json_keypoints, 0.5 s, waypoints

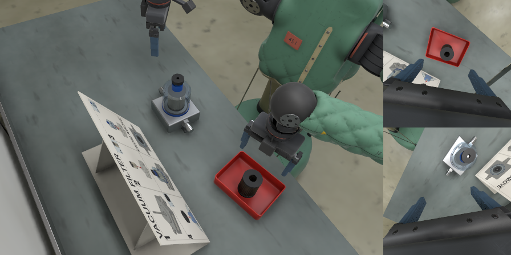R 578 -315 251, -1 0 -100, 86 51 0, 110. L 687 120 200, 0 0 -100, 0 100 0, 110. Camera 1153 170 897, -49 -28 -82, -60 79 9
{"right": {"points": [578.5, -315.3, 370.9, 522.1, -348.3, 251.2, 633.6, -282.3, 250.6]}, "left": {"points": [687.1, 120.1, 320.2, 687.1, 185.5, 200.4, 687.0, 55.5, 200.0]}}

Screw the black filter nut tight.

{"right": {"points": [578.5, -315.2, 370.7, 522.0, -348.5, 251.0, 633.8, -282.1, 250.4]}, "left": {"points": [687.3, 119.3, 322.7, 687.2, 184.8, 202.9, 687.2, 54.8, 202.4]}}
